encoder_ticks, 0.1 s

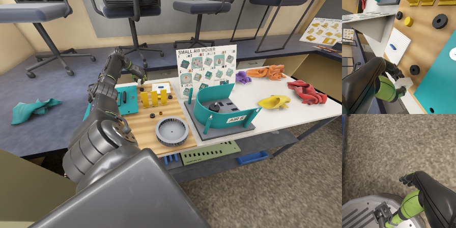R joints -31 14 0 63 85 -17 1, 141 -259 347, 16 70 -69, 55 -65 -53, 96, tips 15 -12 123, 21 106 124, 4 106 125, -13 107 122, -28 104 102. L joints 28 71 14 40 75 -81 -101, 367 768 829, 15 42 -90, -77 62 16, 17, tips 15 -30 124, 23 -62 126, 7 -62 126, -10 -40 61, -21 -40 55. Torso joints 301. Base. Head 50 47. Camera 70 64 1270, 44 53 -73, 77 -64 0
1696,2206,2052,2765,3011,1853,2055,96,15,-12,123,21,106,124,4,106,125,-13,107,122,-28,104,102,2362,2859,2208,2505,2902,1125,902,17,15,-30,124,23,-62,126,7,-62,126,-10,-40,61,-21,-40,55,301,0,0,2048,2620,2578

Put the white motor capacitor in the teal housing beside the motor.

1696,2206,2052,2765,3011,1852,2054,96,15,-12,123,21,106,124,4,106,125,-13,107,122,-28,104,102,2289,2859,2257,2630,2912,1103,995,3,17,-48,119,22,-52,123,6,-53,122,-10,-40,58,-21,-41,53,301,0,0,2048,2620,2578
